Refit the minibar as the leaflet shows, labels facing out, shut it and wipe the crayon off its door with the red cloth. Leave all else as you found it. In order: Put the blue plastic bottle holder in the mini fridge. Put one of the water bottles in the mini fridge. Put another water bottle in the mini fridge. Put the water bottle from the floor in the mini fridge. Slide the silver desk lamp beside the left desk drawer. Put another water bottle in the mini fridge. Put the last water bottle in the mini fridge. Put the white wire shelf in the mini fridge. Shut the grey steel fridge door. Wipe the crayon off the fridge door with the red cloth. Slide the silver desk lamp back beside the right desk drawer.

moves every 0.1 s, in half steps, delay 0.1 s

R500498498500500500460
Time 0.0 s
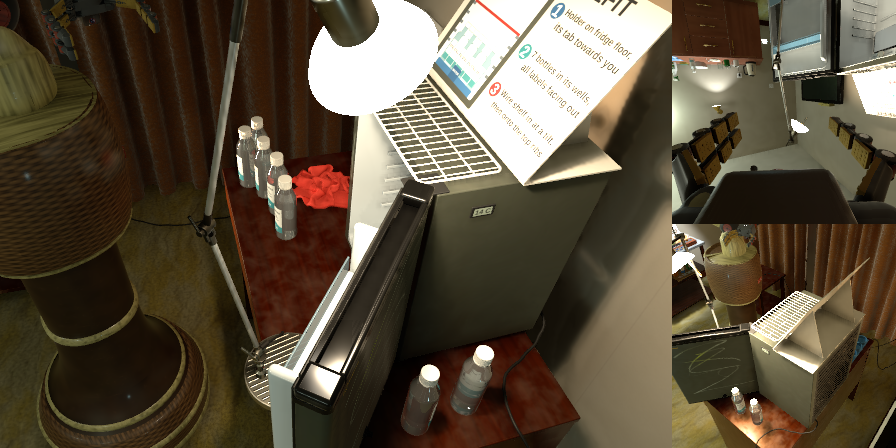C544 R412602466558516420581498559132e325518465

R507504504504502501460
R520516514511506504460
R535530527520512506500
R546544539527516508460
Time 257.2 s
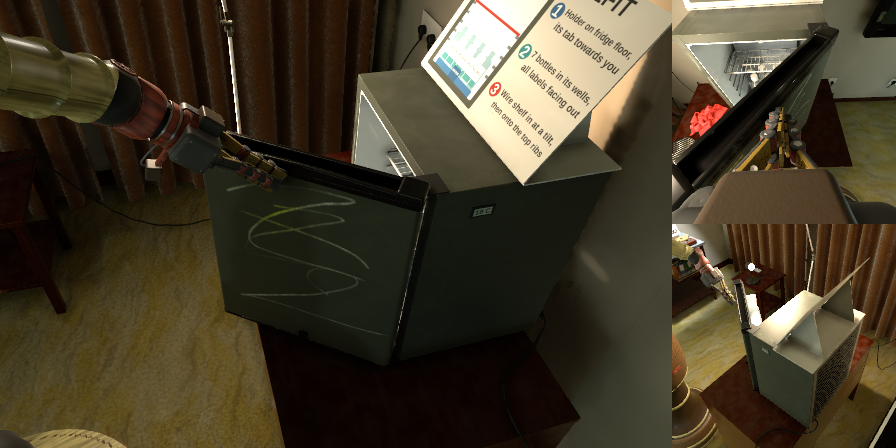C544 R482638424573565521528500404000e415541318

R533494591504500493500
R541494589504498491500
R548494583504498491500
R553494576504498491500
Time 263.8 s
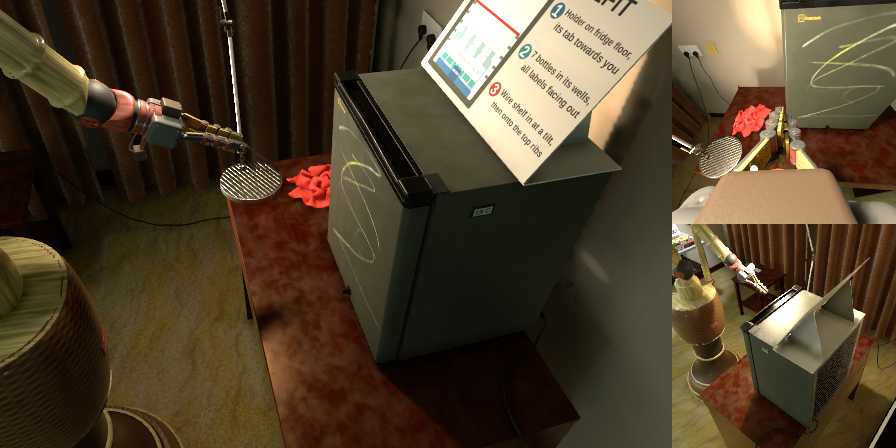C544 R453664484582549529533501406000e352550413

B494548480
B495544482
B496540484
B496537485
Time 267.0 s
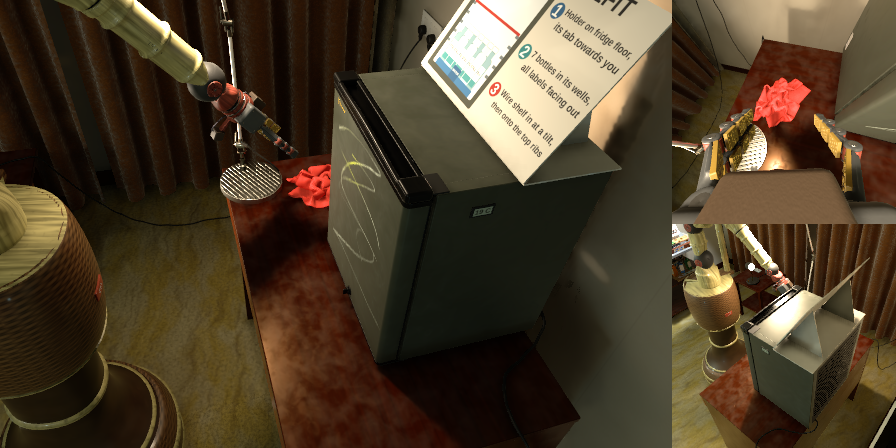C544 R480701532551579533555499416105e383574470

R559568552490500519500
R559568550488500517500
R561566549488498517500
R559564550490498517500
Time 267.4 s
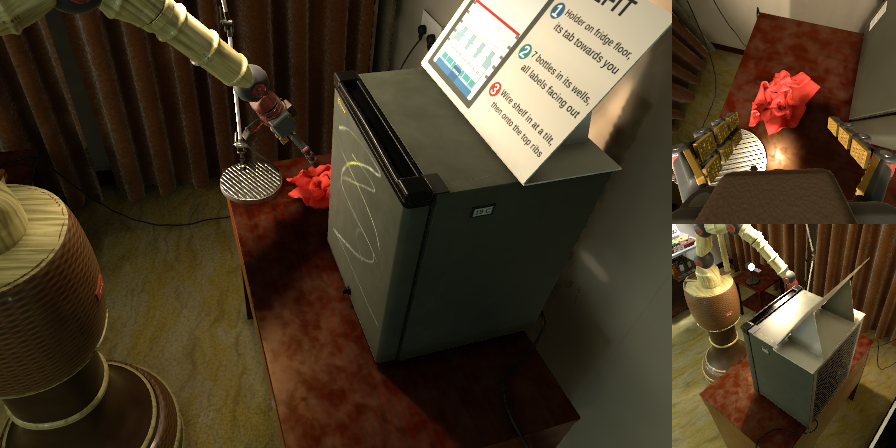C544 R493716542539589525555499417132e399589482

R556562548490498517500
R548556540491500514500
R538542530494500512500
R523524519497500507500
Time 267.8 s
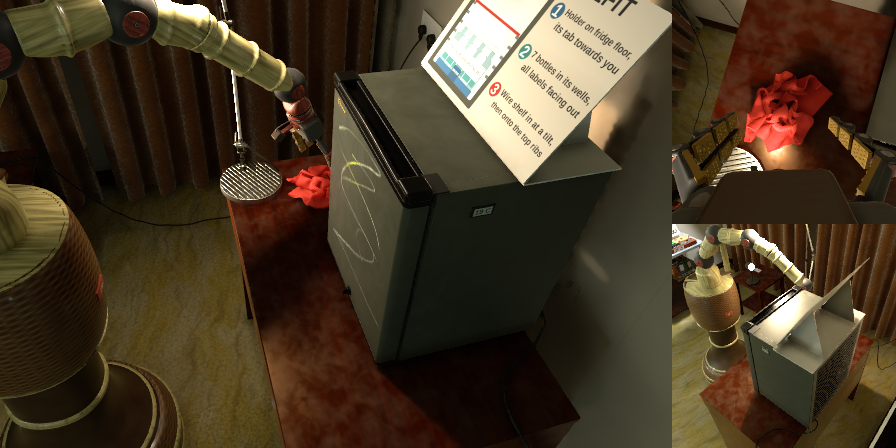C544 R505730552528594518556499417132e412607491

hold
Re505530505
hold
R498496499
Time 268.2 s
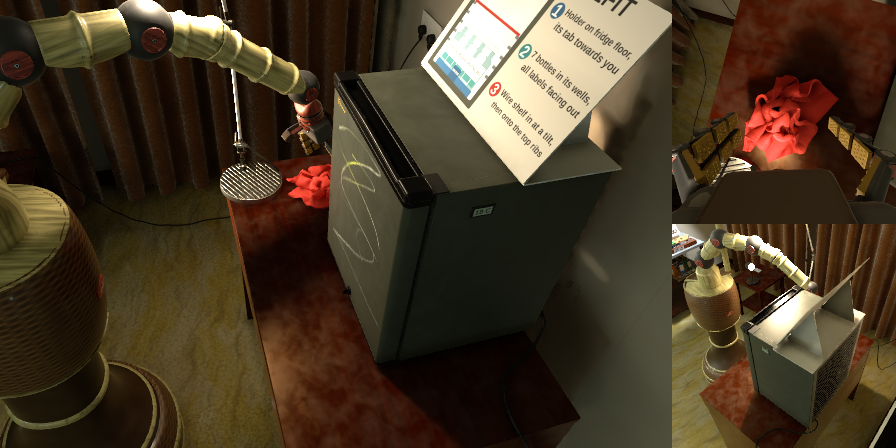C544 R507732553526595517556500417132e412610491

hold
hold
hold
R498494499
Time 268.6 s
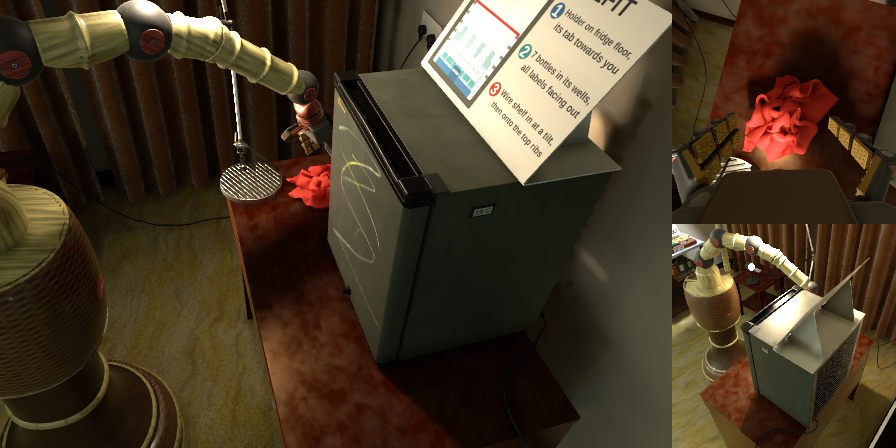C544 R507732554526595517556500417132e413610491

hold
hold
hold
R497512497499500502500
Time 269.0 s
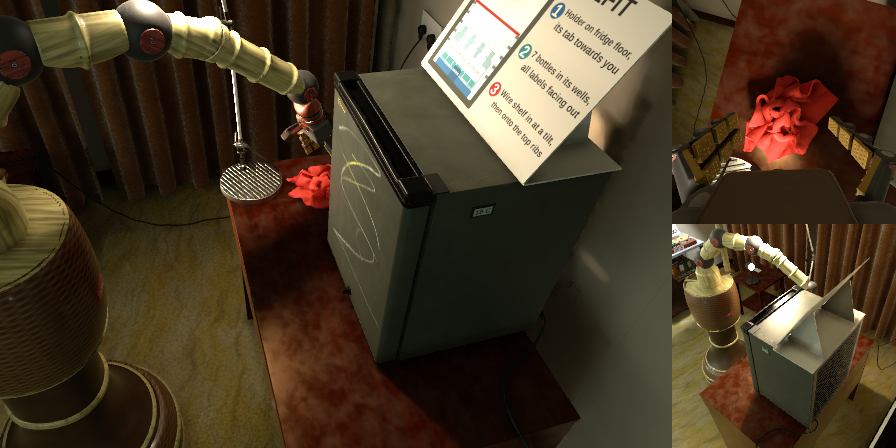C544 R507732554526595517556500417132e413610491

R495532497496500507500
R491556496492500510500
R491566496493498512500
R490564494494498510500
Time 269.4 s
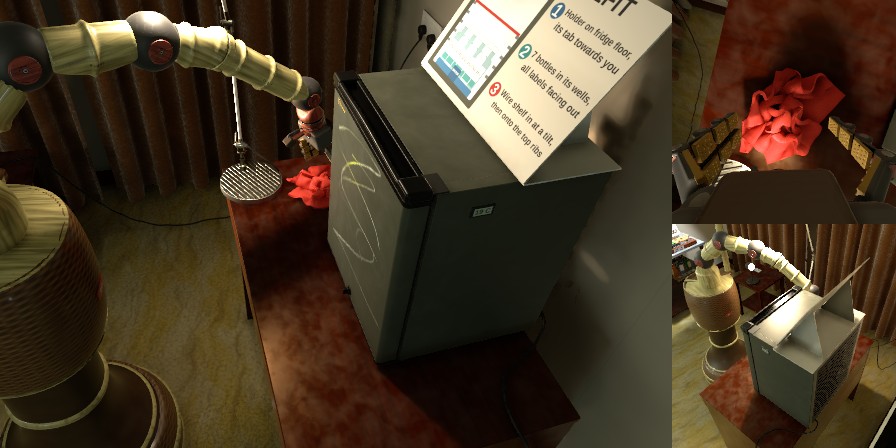C544 R505743553519597513556500417132e416619494

R497552495
R497540497
R498530499500502500460
R498514499500500500460
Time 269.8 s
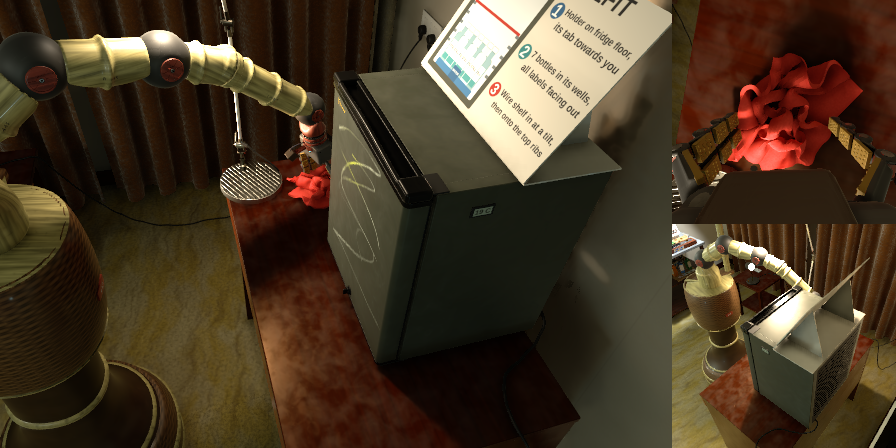C544 R505753553517598511556500417132e418627495

R498498499500500500460
hold
R497488497502500500460
R497490497500500500490
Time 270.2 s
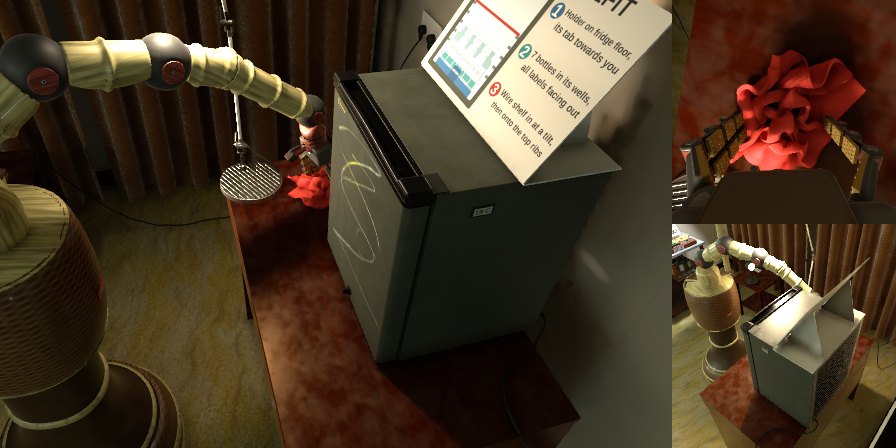C544 R505753553517598511556500417115e418627496

R500490498500500500490
R498490499500500500490
R497492497500500500490
R497492497500500498490
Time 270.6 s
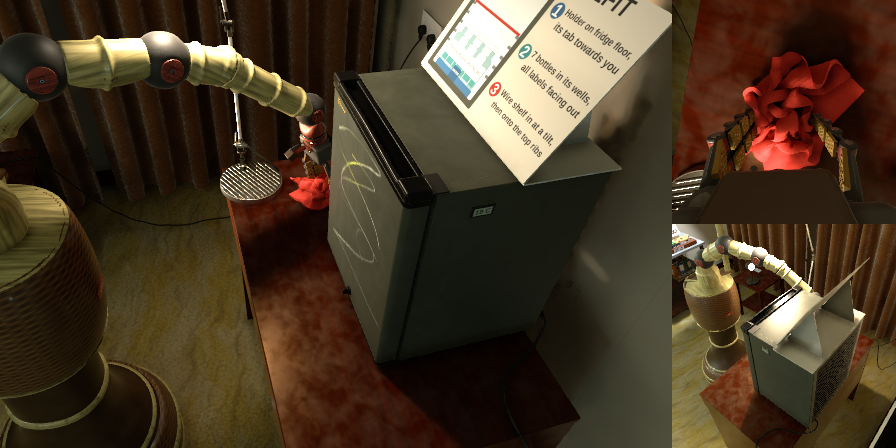C544 R505751553517598512556500417092e418627495

R498490499500500498490
R498490499500500500490
R500490498500500500490
R499490496500500500490
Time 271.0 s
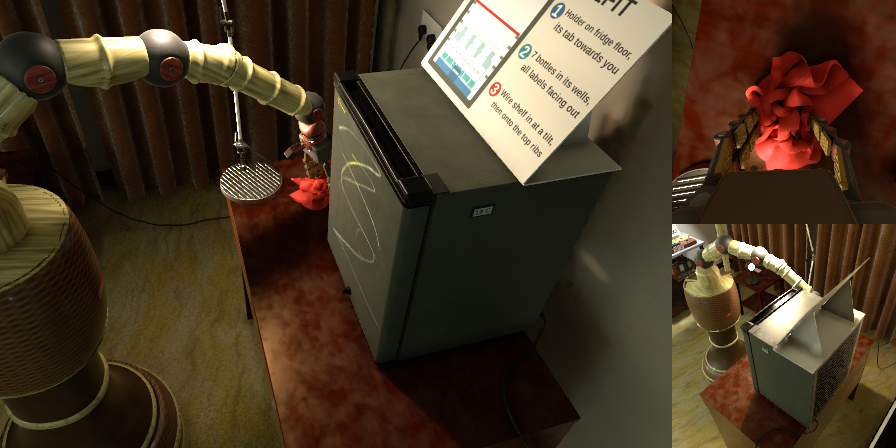C544 R505750553517598511556500417082e418626495

R500490498500500500490
R498492499500500500490
R498494499500500500490
R497496497500500500490
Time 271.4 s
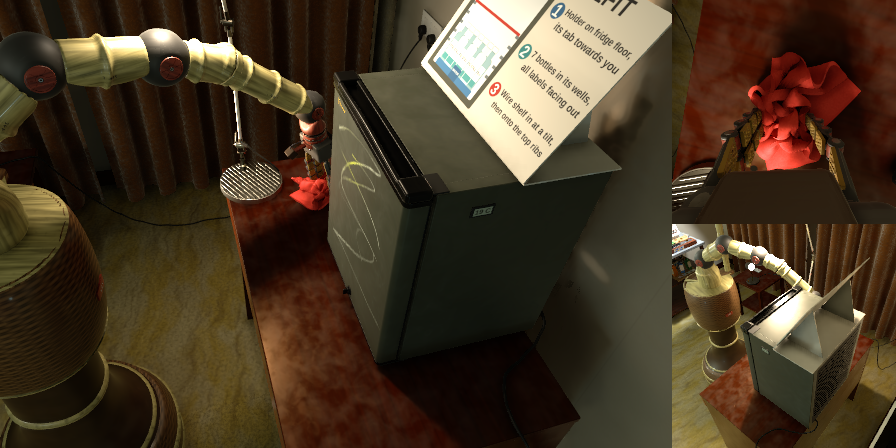C544 R505750553517598511556500417070e418625495

R497496497500500500490
R497496497500500500490
R498496499502500500490
R498496499502500500490
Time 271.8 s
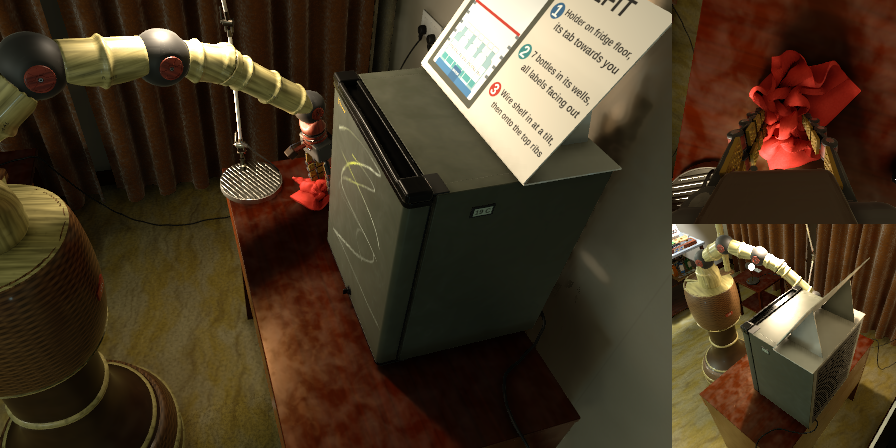C544 R505750553517598512556500417060e418625495

R499496496500500500490
R500494498500500500490
R498494499500500500490
R498496499500500498490
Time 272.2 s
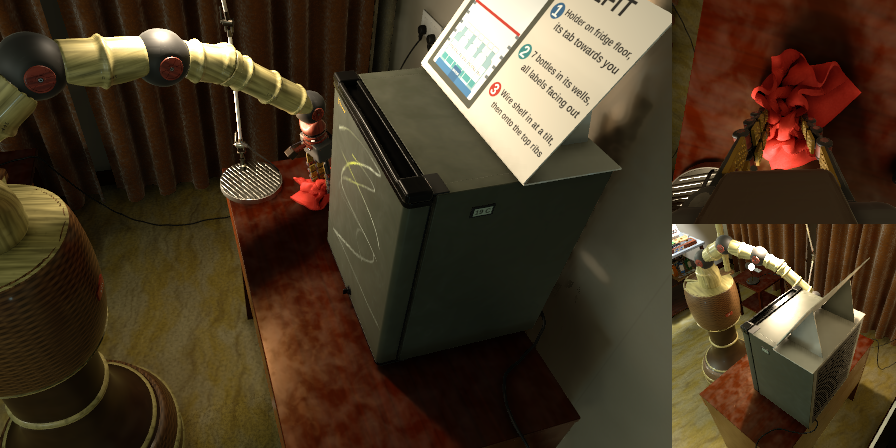C544 R505750553517598512556500417050e418625495

R497496497500500498490
R497496497500500500490
R500496498500500500490
R500496498500500500490
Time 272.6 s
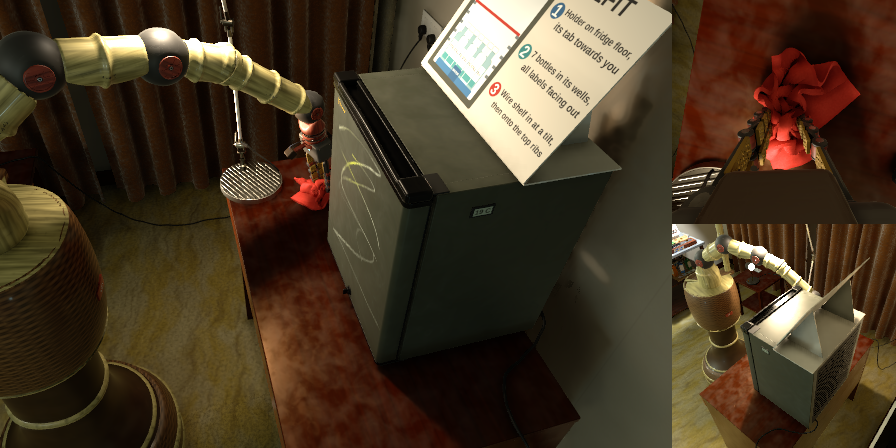C544 R505750553517598511556500417040e418625495

R498496499500500500490
R497494497500500500490
R497496497500500500490
R498496499502500500490
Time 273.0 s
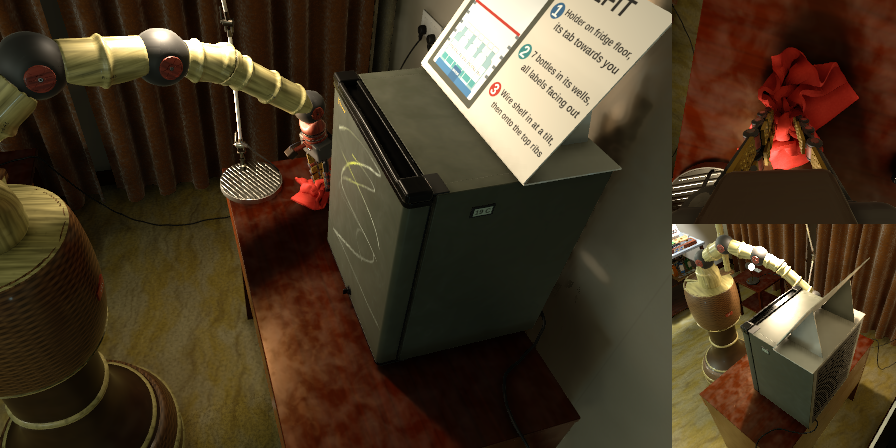C544 R505750553517598511556500417028e418625495

R498496499502500500490
R498496499500500500490
R500496498500500500490
R498496499500500500491
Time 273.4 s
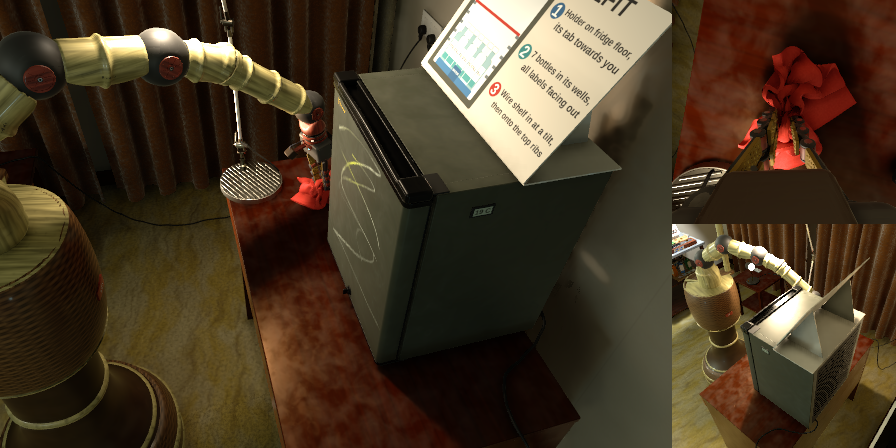C544 R505750553517598512556500417017e418625495

R497496497500500500491
R497496497500500500492
R497492497500500500492
R498470499
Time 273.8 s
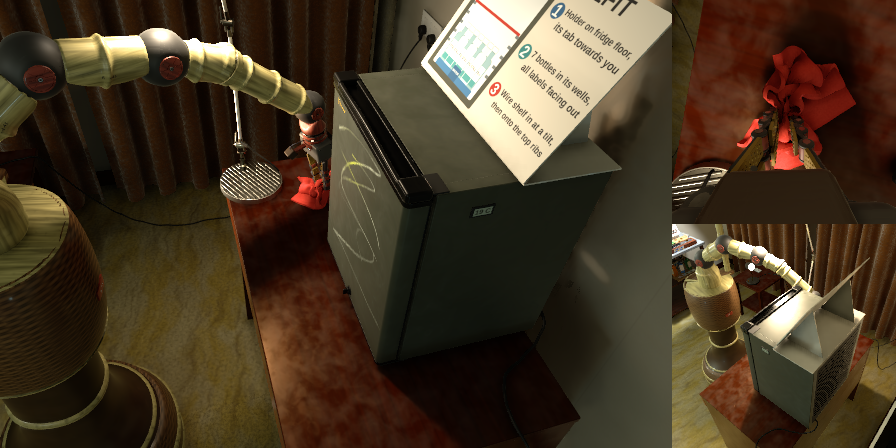C544 R505749553517598512556500417016e418625495

R497446497501500498500
R492424494507500488500
R485422487512500481500
R478432485518500473500
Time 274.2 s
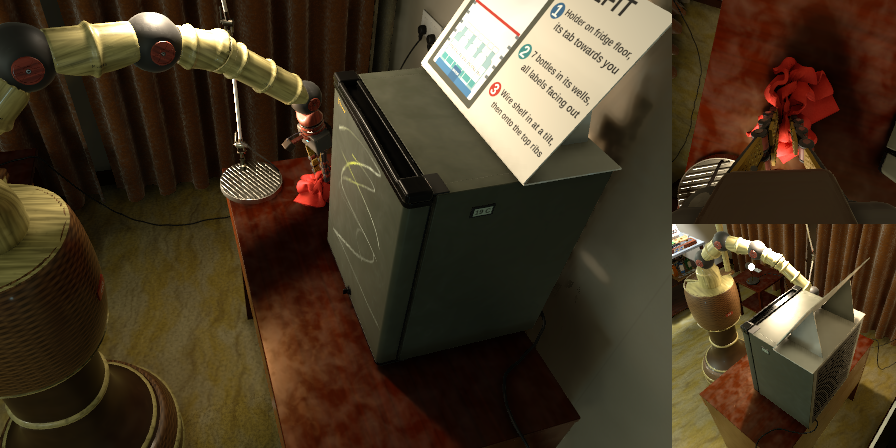C544 R504739553522596515556500417015e415617493

R477446483520500471500
R475458481521500468500
R477458483521500468500
R477458483521500468500
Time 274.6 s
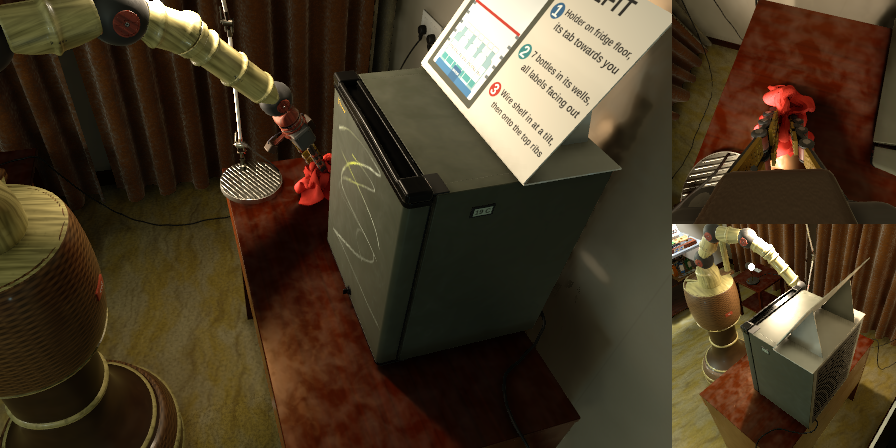C544 R499728549544584530556500417015e402598485

R479456482519500469500
R482464486517500476500
R487474489512500483500
R495486495508500490500
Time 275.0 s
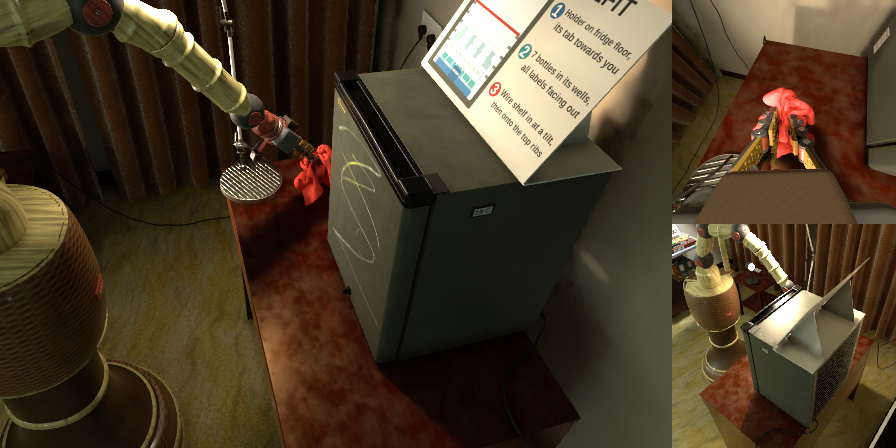C544 R496721547558571539556500417015e396593480

R497494497
hold
hold
hold
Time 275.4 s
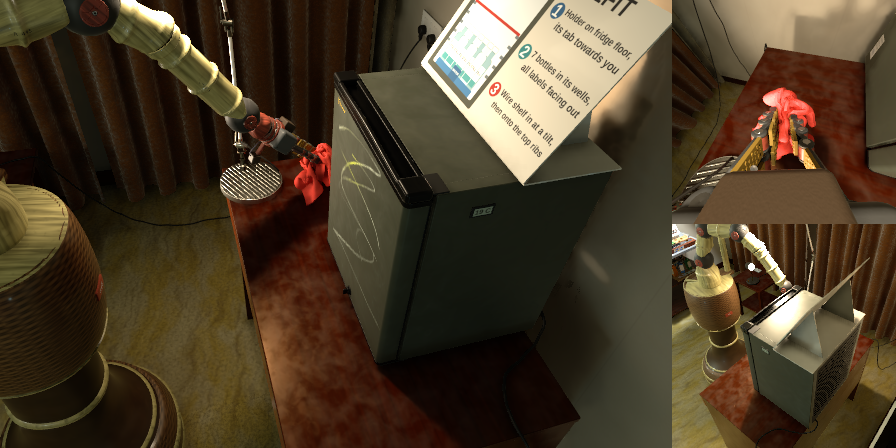C544 R496720547559570540556500417015e395593480

hold
hold
R497494497
hold
hold
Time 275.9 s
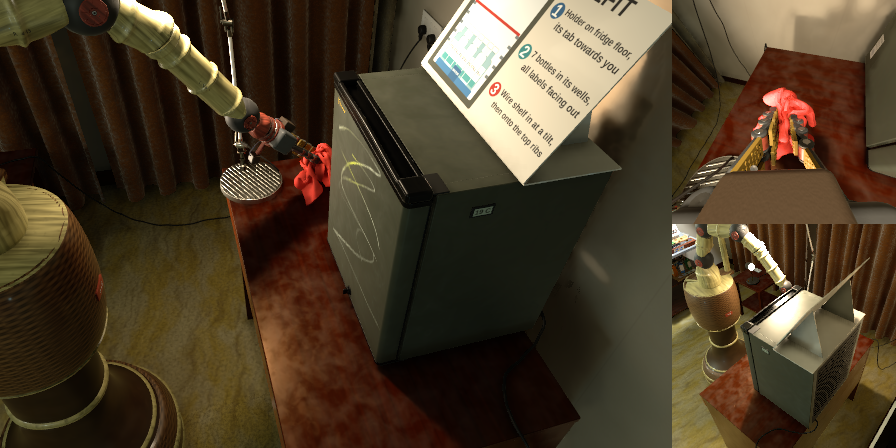C544 R496720547559570540556500417015e395593479

R498496499
hold
hold
hold
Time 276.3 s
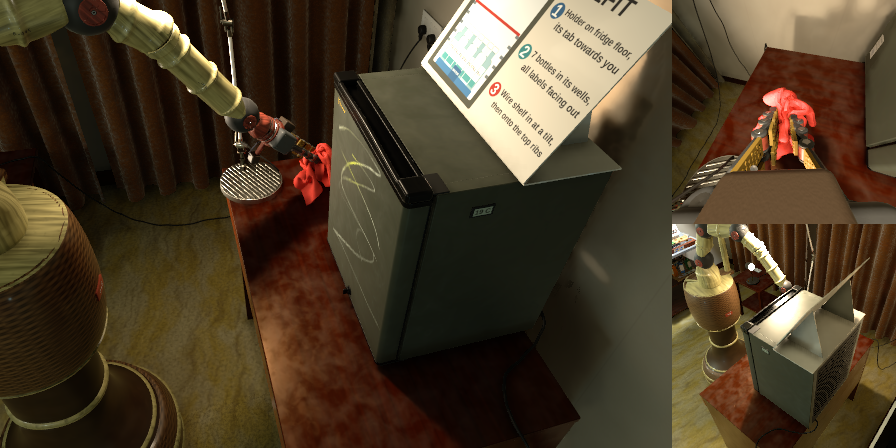C544 R496720547559570540556500417015e395593479

hold
hold
R491498478501500498500
R481500455501502498500
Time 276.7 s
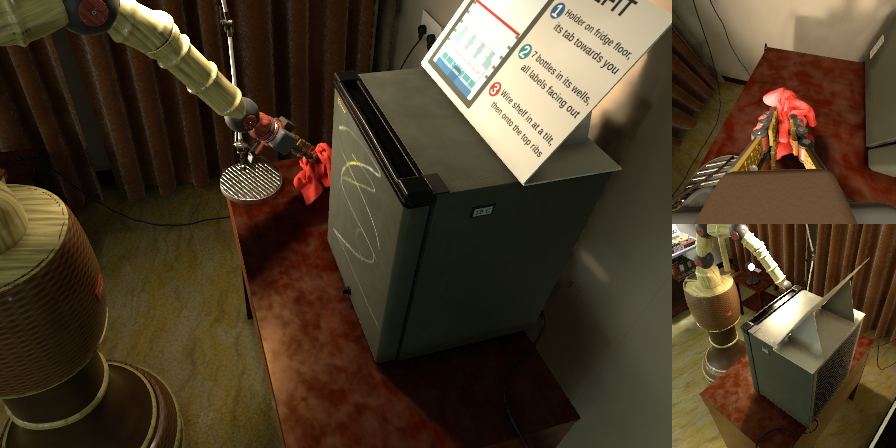C544 R495720546560569540556500417015e395593479

R469502429503502495500
R464502416503502495500
R459508405503504495500
R461508404501504496500
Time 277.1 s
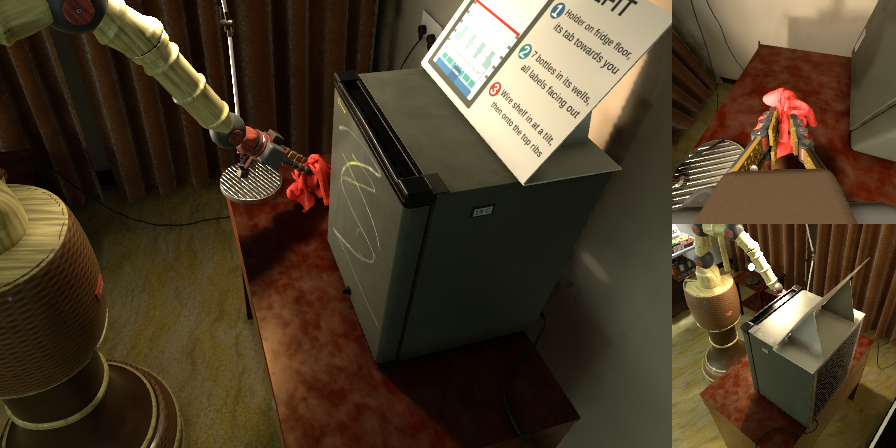C544 R488721530562567541555500416015e392589471

R465510401501504496500
R471512400501504498500
R480518398501504498500
R490520397
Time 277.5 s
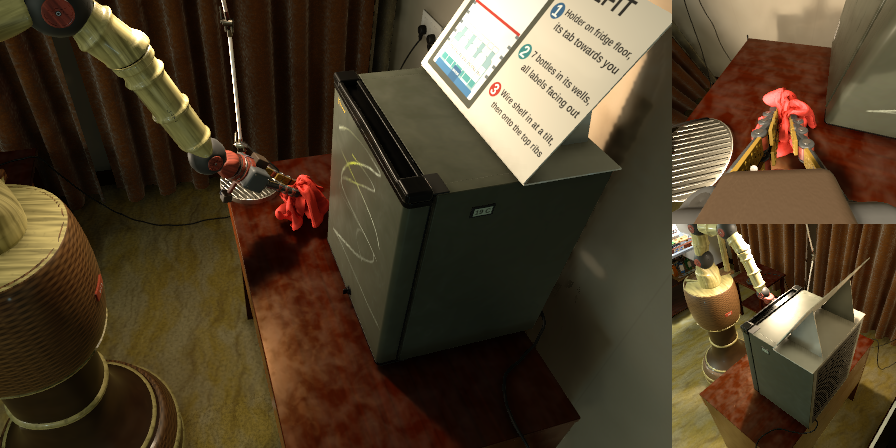C544 R482724512564565540553500415015e390587465

R501526397
R512526403
R532526417
R551520437500502498500
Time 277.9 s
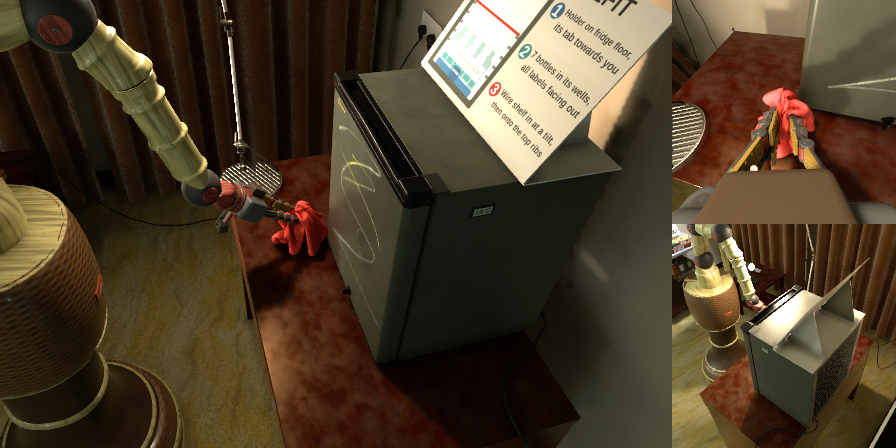C544 R485730490565565541553500415015e397590453

R567510472
R570502502
R558494513
R540494511
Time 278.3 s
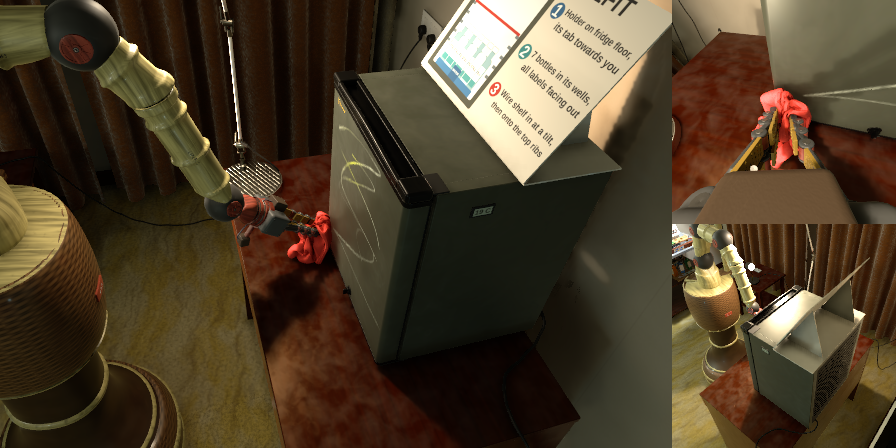C544 R498733488565565540553500415015e404595451

R520492506
hold
hold
hold
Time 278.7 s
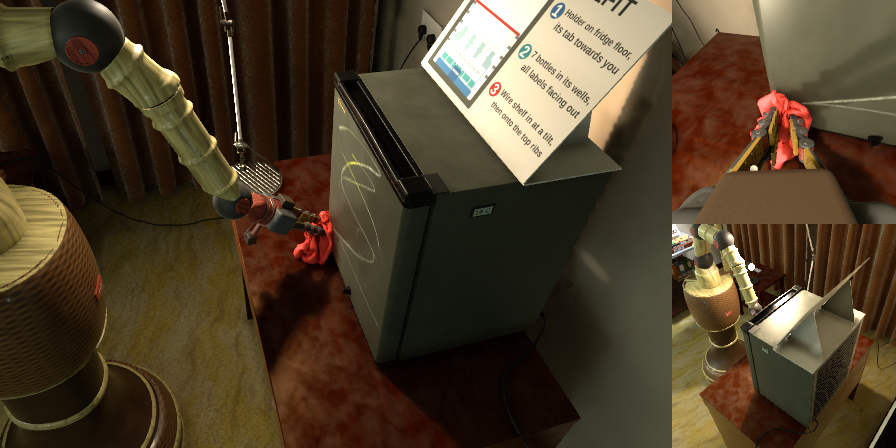C544 R500733488565565540553500415015e405595452

R523492458
R535492414
R543492385
R544490381
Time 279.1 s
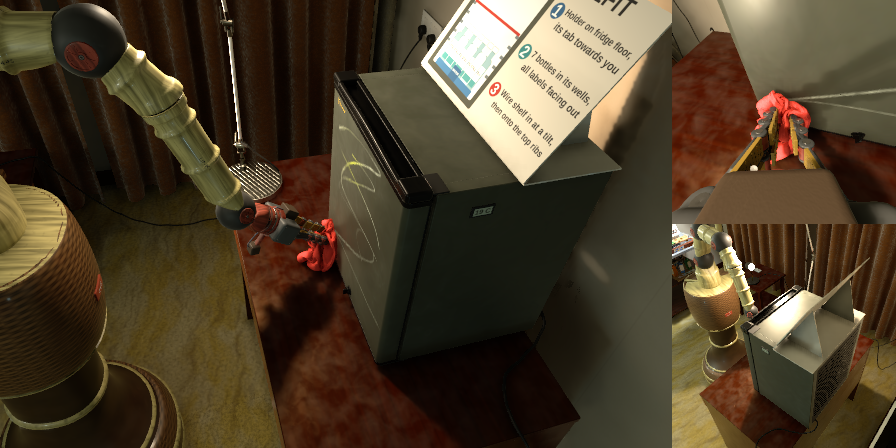C544 R503733478564565541553500415015e408595447

R545490383
R543490385
R543490385
R543490385
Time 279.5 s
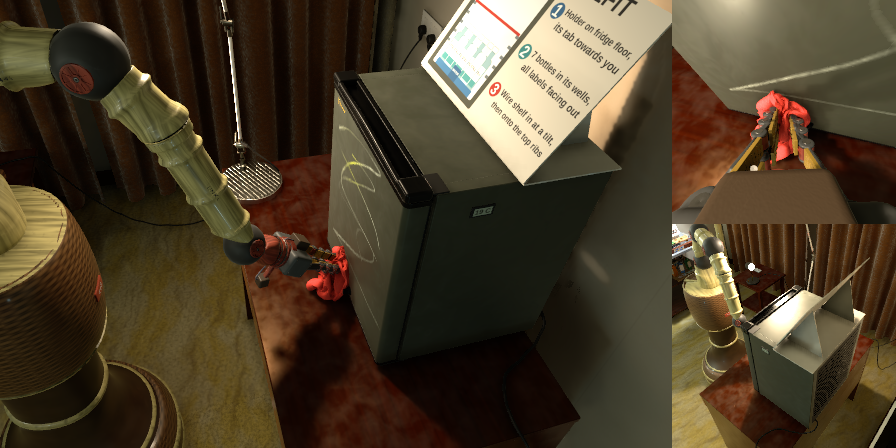C544 R510733451564565541554500416015e414596429

R543490385
R543490385
R545490383
R545490385
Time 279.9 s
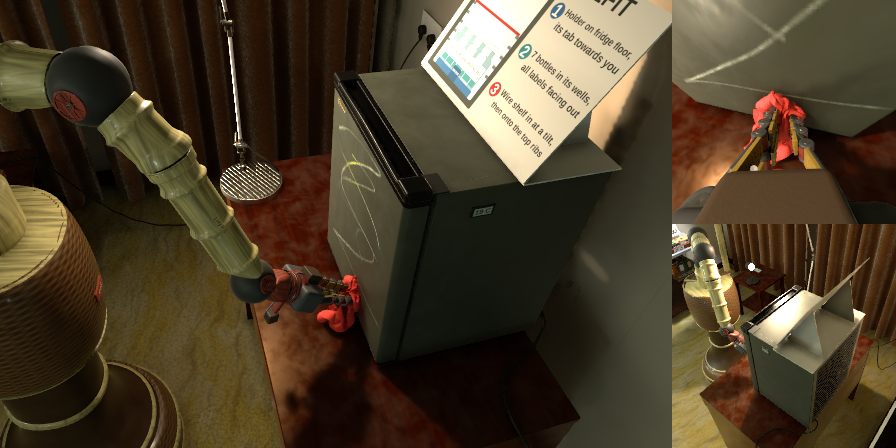C544 R516733428564565541554501416015e417599415

R545490385
R544488387499504496500
R545488387
R540488400
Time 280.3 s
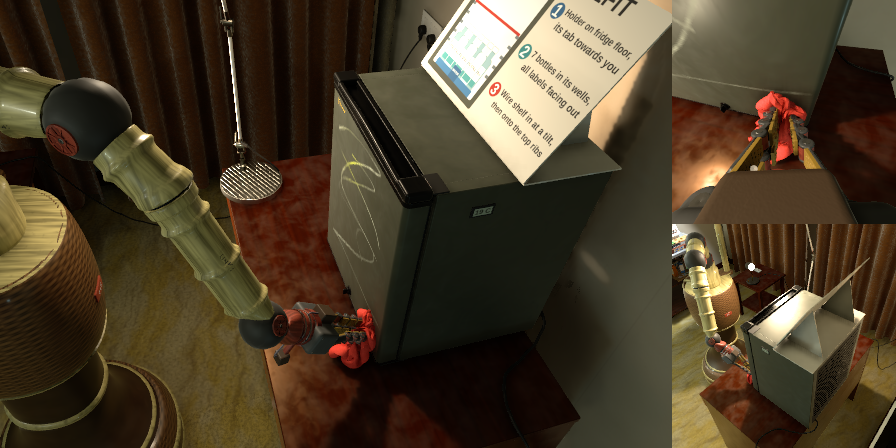C544 R522733404564565541554501416015e420604401

R520488473
R497490556
R473492611
R472490626
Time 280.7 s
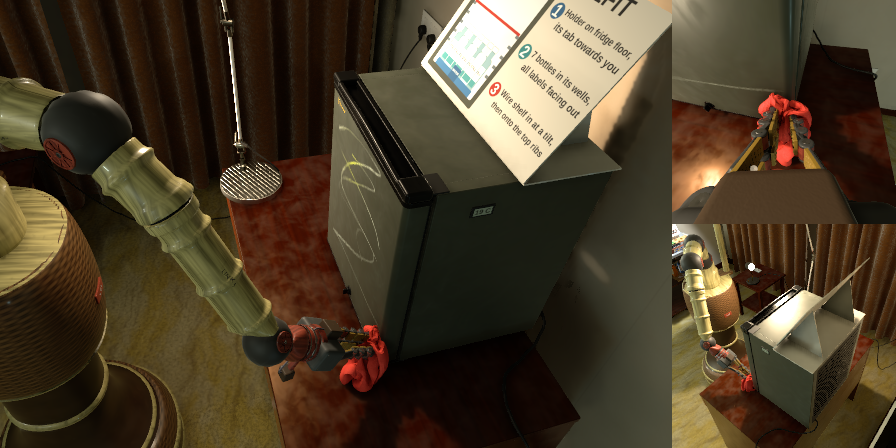C544 R522732407565565539552500415015e419602404

R476490618
R477494612
R476494610
R477492612
